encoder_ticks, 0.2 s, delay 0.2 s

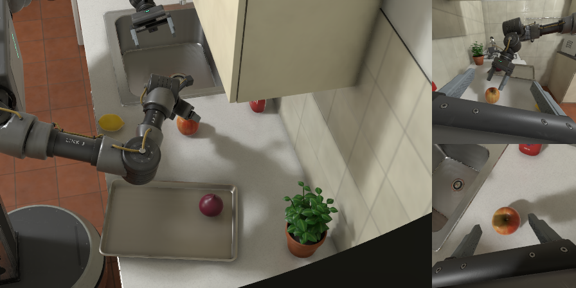R joints 76 24 -76 98 -68 -27 -69, 608 -54 102, 42 38 -82, 66 -75 0, 91. L joints 54 46 -45 95 -45 39 -137, 554 148 245, 3 -100 -7, -97 -1 -24, 110. Torso joints 803. Camera 323 -1358 1510, 19 62 -76, 97 -24 5
2918,2320,1187,3167,1278,1742,1267,91,2658,2576,1540,3134,1536,2490,487,110,803

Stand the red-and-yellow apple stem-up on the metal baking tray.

2860,2293,1160,3084,1371,1717,1165,88,2657,2576,1541,3134,1536,2490,487,110,803
